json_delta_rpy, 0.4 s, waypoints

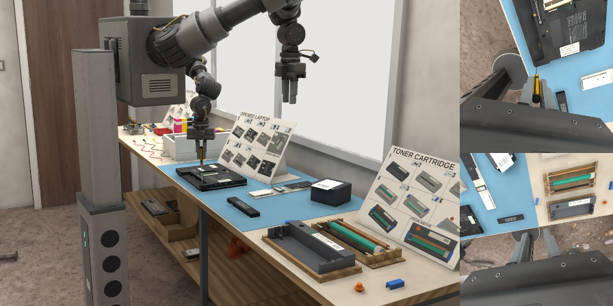R 449 -291 1241, 0 0 -100, -1 -100 0, 30. L 350 173 959, 0 0 -100, 84 -54 1, 14. Base. Camera -498 -1609 1457, 47 85 -24, 88 -48 0

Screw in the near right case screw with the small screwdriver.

{"right": {"position": {"x": 0.1, "y": -0.1, "z": 0.1}}, "left": {"position": {"x": 2.9, "y": 0.9, "z": -1.1}, "rotation": {"roll": -0.2, "pitch": 0.4, "yaw": 55.2}, "grip": 0.00}}
